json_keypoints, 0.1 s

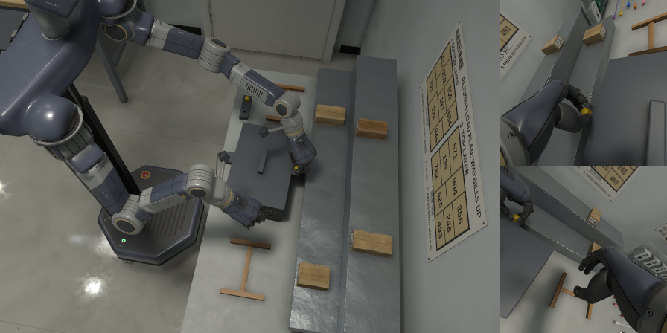R 546 -240 232, 1 3 -100, 100 -9 0, 33, tips 14 23 125, 24 71 125, 6 70 125, -10 40 66, -21 39 60. L 677 -4 137, 1 -1 -100, -64 77 -1, 8, tips 15 -36 124, 24 -58 125, 5 -60 124, -10 -43 56, -22 -42 51. Base. Camera 621 -654 1312, -8 47 -88, 99 17 0
{"right": {"points": [545.0, -244.2, 351.8, 519.6, -237.8, 231.7, 572.1, -242.8, 231.9], "thumb": [14.5, 22.7, 124.7], "index": [23.6, 70.8, 125.2], "middle": [6.1, 70.2, 125.5], "ring": [-10.0, 39.9, 66.1], "little": [-21.4, 38.7, 59.5]}, "left": {"points": [675.2, -3.3, 257.4, 667.6, 6.5, 137.2, 685.5, -14.9, 137.6], "thumb": [14.5, -36.1, 123.5], "index": [23.6, -58.3, 124.9], "middle": [4.7, -59.8, 124.3], "ring": [-10.3, -43.0, 56.1], "little": [-22.1, -42.2, 50.9]}, "base": [0.0, 0.0, 0.000]}

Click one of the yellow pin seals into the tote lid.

{"right": {"points": [544.9, -244.1, 351.6, 519.4, -237.9, 231.6, 572.0, -242.8, 231.8], "thumb": [14.5, 22.8, 124.7], "middle": [6.1, 70.2, 125.4], "ring": [-10.0, 40.2, 65.6], "little": [-21.1, 38.6, 59.5]}, "left": {"points": [675.5, -3.5, 257.7, 667.1, 7.2, 137.5, 686.5, -16.0, 137.9], "thumb": [14.4, -34.2, 123.7], "index": [23.5, -60.5, 124.9], "middle": [4.6, -61.6, 124.4], "ring": [-10.6, -42.5, 55.9], "little": [-21.6, -41.8, 51.2]}}
